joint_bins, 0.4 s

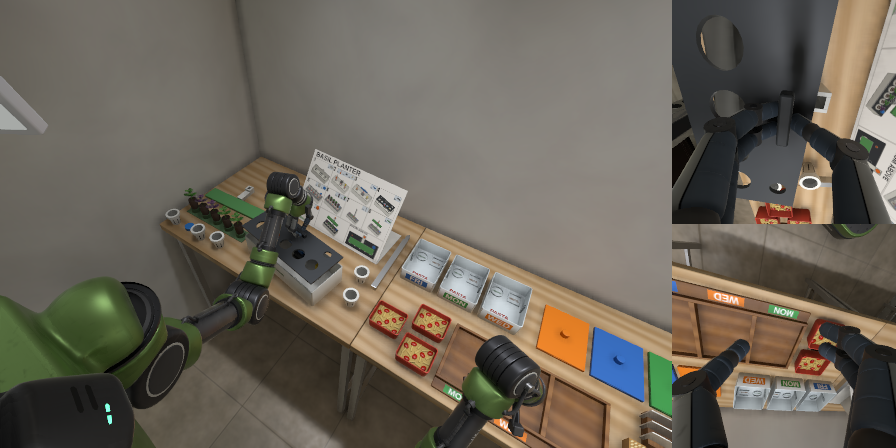R joints -8 35 110 -28 -114 -136, 620 -172 206, 10 16 -98, -63 77 7, 73, tips 0 -46 146, 12 45 147, -12 44 147. L joints 34 41 88 14 -96 159, 601 545 153, -9 0 -100, 99 13 -9, 8, tips 0 13 144, 12 -12 146, -12 -12 146. Torso joints 578. Base. Camera 185 -135 976, 46 54 -71, 78 -63 2

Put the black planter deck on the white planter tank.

128 128 128 128 128 128 149 128 128 128 128 128 128 128 128 128 128 124 128 128 132 127 0 128 128 128 128 129 128 128 129 128 128 128 128 128
